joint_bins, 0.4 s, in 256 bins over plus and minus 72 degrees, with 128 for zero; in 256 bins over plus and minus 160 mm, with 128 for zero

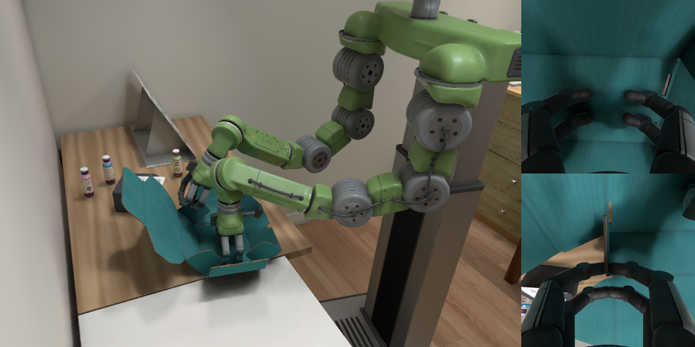R joints -14 -3 50 74 138 110 65, 615 -99 79, 52 0 -85, -1 100 0, 0, tips 19 -7 130, 18 7 130, -18 5 129, -18 -5 129. L joints -19 -1 58 51 130 135 59, 516 44 0, 2 -2 -100, 0 100 -2, 39, tips 18 27 130, 18 -28 130, -18 -28 130, -18 28 130. Torso joints 657. Base. Camera 671 935 773, -23 -84 -50, -97 25 2

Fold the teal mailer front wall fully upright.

125 109 125 149 132 111 139 0 128 128 128 128 128 128 128 128 128 128 128 128 128 128 128 128 128 128 128 90 128 128 128 128 128 128 128 128 128 128 128 129 128 128 128 128
